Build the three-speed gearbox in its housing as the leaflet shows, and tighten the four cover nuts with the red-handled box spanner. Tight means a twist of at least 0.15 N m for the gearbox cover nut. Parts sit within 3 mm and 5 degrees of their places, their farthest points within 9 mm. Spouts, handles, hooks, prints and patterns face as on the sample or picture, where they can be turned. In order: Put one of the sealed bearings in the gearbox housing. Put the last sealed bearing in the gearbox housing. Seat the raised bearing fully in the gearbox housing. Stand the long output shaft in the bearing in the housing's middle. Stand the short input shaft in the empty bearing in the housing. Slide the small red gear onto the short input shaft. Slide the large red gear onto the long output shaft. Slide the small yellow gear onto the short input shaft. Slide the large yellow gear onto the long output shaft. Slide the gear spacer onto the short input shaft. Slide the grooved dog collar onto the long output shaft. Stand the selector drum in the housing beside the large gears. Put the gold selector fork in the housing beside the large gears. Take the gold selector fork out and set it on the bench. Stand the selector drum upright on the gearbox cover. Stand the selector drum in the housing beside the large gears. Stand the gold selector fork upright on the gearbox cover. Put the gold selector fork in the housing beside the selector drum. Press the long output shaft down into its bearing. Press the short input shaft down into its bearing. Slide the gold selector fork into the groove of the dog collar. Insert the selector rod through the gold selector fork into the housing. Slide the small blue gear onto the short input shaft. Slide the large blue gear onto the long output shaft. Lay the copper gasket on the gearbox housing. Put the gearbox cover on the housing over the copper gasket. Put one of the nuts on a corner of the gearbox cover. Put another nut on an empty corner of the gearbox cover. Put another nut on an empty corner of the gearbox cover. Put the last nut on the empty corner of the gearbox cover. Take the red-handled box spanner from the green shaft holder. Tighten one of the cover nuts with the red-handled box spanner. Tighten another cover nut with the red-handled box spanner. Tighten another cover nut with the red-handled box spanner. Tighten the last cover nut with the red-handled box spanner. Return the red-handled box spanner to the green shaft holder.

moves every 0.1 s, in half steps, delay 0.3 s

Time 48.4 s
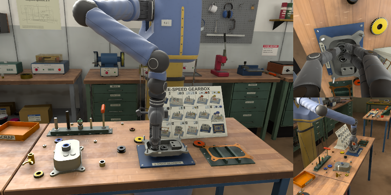C518 R515622462501600502503498600010t500483677i515516678m485516678e433484513

R503512501t500523489i500483493m500481492
R501518502t500525487i500480491m500479491
R502522503t500528485i500478490m500477489
R502526503500500500500
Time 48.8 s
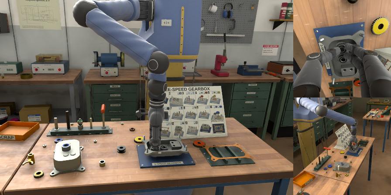C518 R515623462501600501504499600010t500484676i515516678m485516678e433485513

R503528505t500527486
hold
R502524506
R502518506
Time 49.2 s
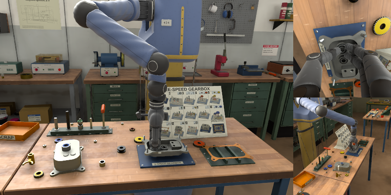C518 R515624462501600501504499600010t500485676i515517678m485517678e433486513

R502512506
R502506506
R502500506
R503498505
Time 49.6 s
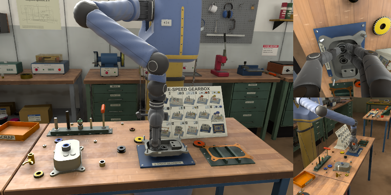C518 R515624462501600501504499600010t500485676i515517678m485517678e433487513

hold
R503498505
hold
Ri500478490
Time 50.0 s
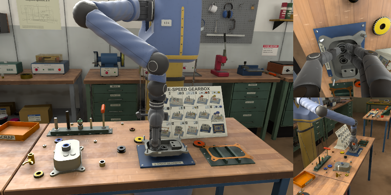C518 R515624462501600501504499600010t500485676i515517678m485517679e433486513

R502498503t500520491i500483493m500482493
R501498502t500506497i500493497m500493497
Rt500497500i500501499m500500499
Rt500495501i500502500m500501500
R501492502t500495501i500502500m500502500
R504486502t500495501
R508480502m500501500
R515480505t500500501
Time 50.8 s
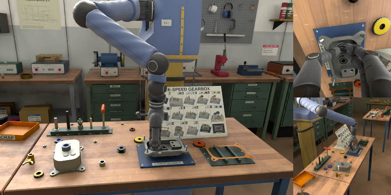C518 R514624462501600501504499600013t500482676i515518678m485517678e433486513

R529484505t500501500
R540490507
R541496509
R536500508
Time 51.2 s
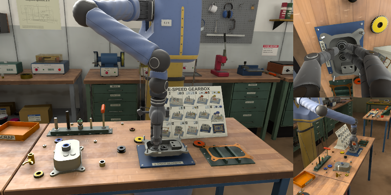C518 R517620462501600501504499600017t500479677i515519678m485519678e433485513

R522504505e522506493
R512504504e514502496
hold
hold
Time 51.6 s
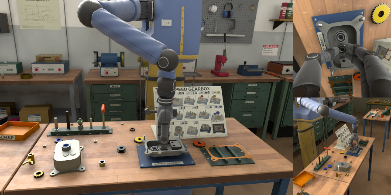C518 R524620463501600501504499600016t500480677i515519678m485519678e439485511

hold
hold
hold
hold
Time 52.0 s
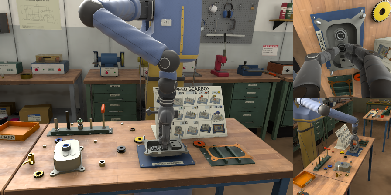C518 R525621463501600501504499600016t500480677i515519678m485519678e440485511

hold
R501502502
R501508502
R502510503
R502508503
hold
R502496503
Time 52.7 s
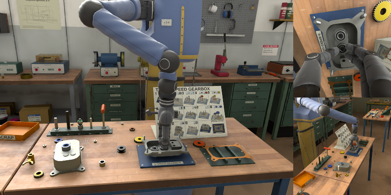C518 R525622463501600501504499600016t500480677i515519678m485519678e440486511

hold
R501498502
hold
hold
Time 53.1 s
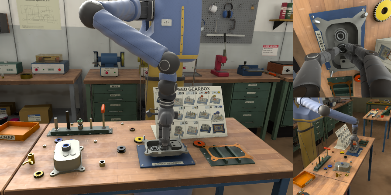C518 R525623463501600501504499600016t500480676i515519678m485519678e440486511

hold
Rt500504500i500495500m500495500
hold
Rt500505500i500499500m500495500
Rt500505500m500500499
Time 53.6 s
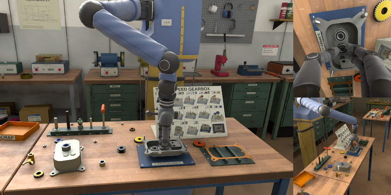C518 R525623463501600501504499600016t500480676i515519678m485519678e440486511

Rt500504500m500500499
Rt500502499i500495499m500495498
Rt500506497i500491497m500490497
Rt500510495i500488496m500487496
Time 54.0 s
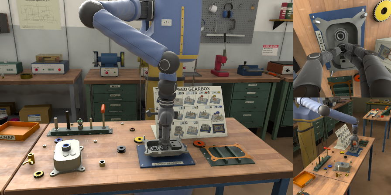C518 R525622463501600501504499600010t500485677i515518679m485518679e440486511

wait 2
R504498502t500514494i500487495m500486495
Rt500523489i500480492m500479492
R506500501t500527485i500476489m500476489
R504504502
R504510502
R504516502
R501522502
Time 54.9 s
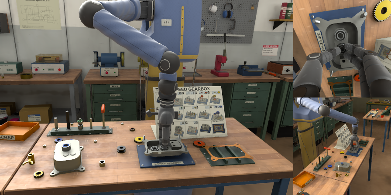C518 R525622463501600501504499600010t500484676i515517679m485516679e441486511

R501528502
R501528502
R502530503
hold
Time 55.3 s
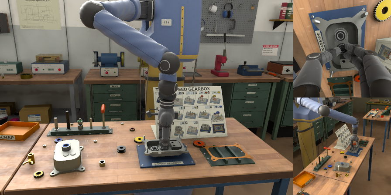C518 R525623463501600501504499600010t500485676i515517679m485517679e441487511

R502526503
R502520503
R502512503
R502506503
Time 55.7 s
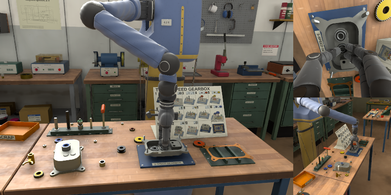C518 R525624463501600501504499600010t500485675i515518679m485517679e441488511

R502502503
R502500503
hold
hold
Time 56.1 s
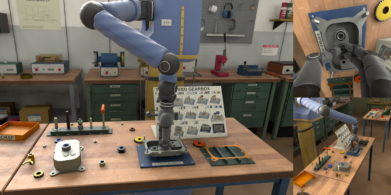C518 R525624463501600502503498600010t500485675i515518679m485517679e441488511

R502496503
hold
hold
hold
Rt500525487i500477489m500476489
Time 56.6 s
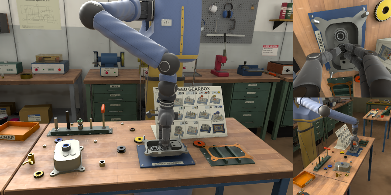C518 R525624463501600501504499600010t500485676i515517679m485517679e441487511

Rt500514494i500486494m500486494
Rt500499499i500499498m500500498
Rt500491501i500506499m500507499
Rt500490501i500507499m500508499
Ri500507500
Ri500503500
Rt500499500m500501500
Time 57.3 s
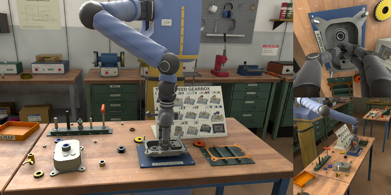C518 R525624463501600501504499600012t500483675i515518678m485517677e441487511

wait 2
R502492503
R502478503
R498464504500502500500
R488454508500506500500
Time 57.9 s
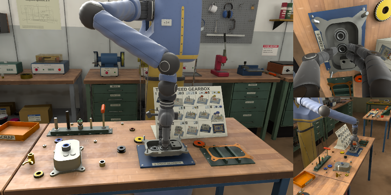C518 R525624463501600501504499600027t500475677i515524678m485524678e441487511

R467454514500516500500
R432460527500532500500
R402470540503544501500
R386476545503554501500e398492549
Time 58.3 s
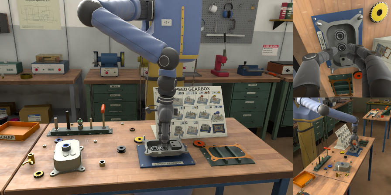C518 R524617464501600501506499600027t500475676i515524678m485524678e438484511

R383480544504562500500
R383480544506566501500
R382480545506570501500
R385484546504574500500e399504580
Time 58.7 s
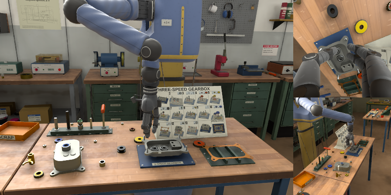C518 R505611471501600501536498593027t500475676i515524678m485524678e418481520

R383484547504576500500e404502584
R382484545506576498500e405498592
R380484547505576497500e408498597
R380480547503576498500e411496605
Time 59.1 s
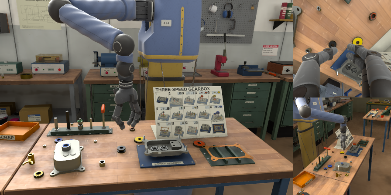C518 R479607480503600503578496562027t500475676i515524678m485524678e394481537

R383480547503574498500e419498607
R380478547503574498500e426496610
R380478547502570496500e431490614
R385478546501564497500
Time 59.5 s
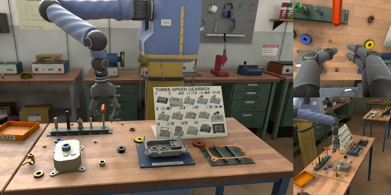C518 R453604490507600504599493510027t500475676i515524678m485524678e374480558

R383476547501560497500
R383476547501554497500
R392482543502542499500
R412490533500524500500
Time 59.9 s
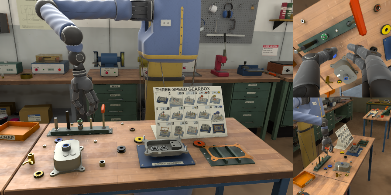C518 R427600499511599500591490459027t500475676i515524678m485524678e359478583

R443500522500508500500
R474510512
R493512504501500502500
hold
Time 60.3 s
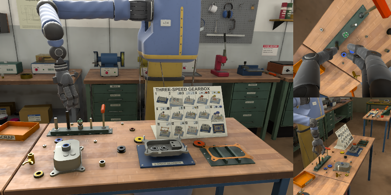C518 R403596508512599497573489433027t500475676i515524678m485524678e351477604

R502498503
hold
hold
hold
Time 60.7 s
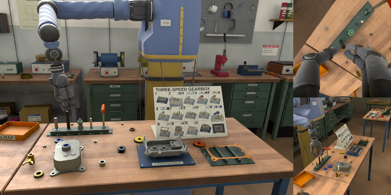C518 R399599509512599498573490432027t500475676i515524678m485524678e350477606

hold
hold
hold
R504496502
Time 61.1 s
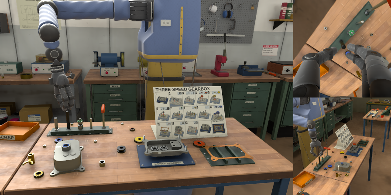C518 R399599509512599498573490432027t500475676i515524678m485524678e350477606

hold
R504496502
hold
R503496501
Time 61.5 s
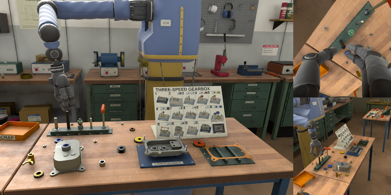C518 R399599509512599498573490432027t500475676i515524678m485524678e350477606

hold
R503500501
R505506497
R506516494
R504532495e505502482
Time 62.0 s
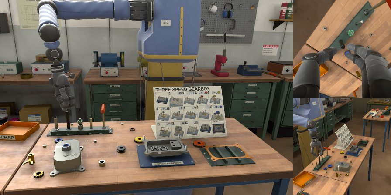C518 R400599509512599498573490432027t500475676i515524678m485524678e350477606

R502542499
R501544502498500501500
R502544503
R502544503
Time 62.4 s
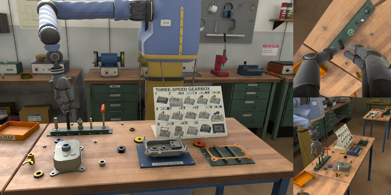C518 R400603507512599498573490432027t500475676i515524678m485524678e351478603

R502538503
R502522503
R501506502
hold
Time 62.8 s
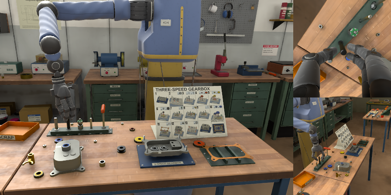C518 R400614507511599498573490432027t500475676i515524678m485524678e352480600

hold
Rt500502500i500498500m500499500
Rt500505500i500496500m500496500
R502498503
Rt500505500i500496500m500496500
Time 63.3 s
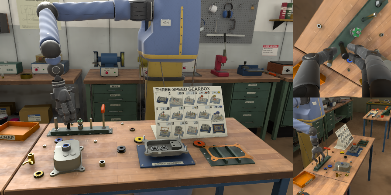C518 R400617507511599497573490432027t500475676i515524678m485524678e352481600

Rt500505500i500496500m500496500
Rt500505500i500496500
Rt500505500i500496500m500496500
Rt500505500i500496500m500496500
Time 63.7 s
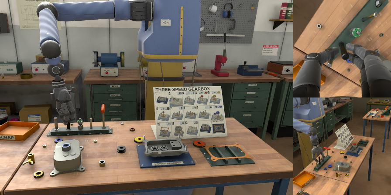C518 R400617508512599497573490432017t500480676i515520678m485520678e352481600

Rt500505500i500501500
Rt500499500i500501500m500496501
Rm500496501
Rm500496501
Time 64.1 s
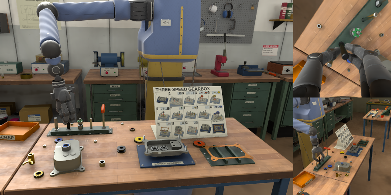C518 R400617508511599497573490432008t500485677i515517678m485516678e352481600

Rm500494500
Rt500503499i500498499m500498499
Rt500511496i500492497m500493496
Rt500505500i500495500m500497500
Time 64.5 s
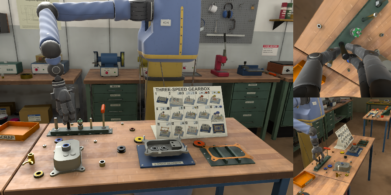C518 R400617508512599497573490432008t500484677i515518678m485511679e352481600

Rt500502499i500497499m500498499
Rt500508496i500491497m500494498
Rt500516492i500486494m500489495
Rt500517492i500485494m500489495
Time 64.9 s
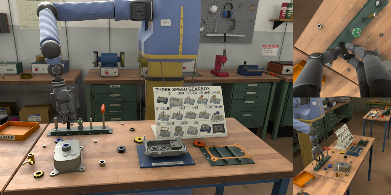C518 R400617508511599497573490432002t500487677i515518678m485506677e352481600

Ri500484493m500491496
hold
hold
Ri500483494
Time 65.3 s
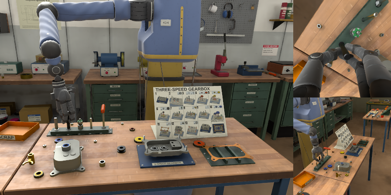C518 R400617508511599497573490432000t500489675i515517678m485500675e352481600

hold
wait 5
R502486503
R504476502
R506466498
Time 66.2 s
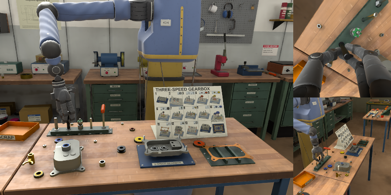C518 R400617508511599497573490432000t500489675i515517678m485500675e352481600

R513460494500502500500
R540458477500506500500
R570460457500510500500
R593466445501514502500e531500418
